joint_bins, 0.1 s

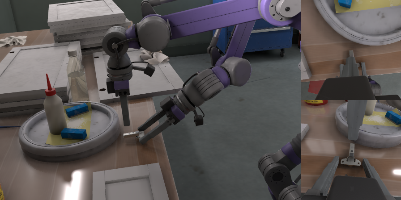R joints -30 44 137 -47 39 55, 604 94 738, 82 -2 -58, -2 -100 0, 58. L joints -7 55 89 -1 80 6, 647 94 787, 0 0 -100, -2 -100 0, 0. Torso joints 234. Camera 634 1002 1276, -6 -90 -43, -99 10 -8

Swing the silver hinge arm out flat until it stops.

127 125 129 127 129 129 184 128 127 126 128 128 128 127 128
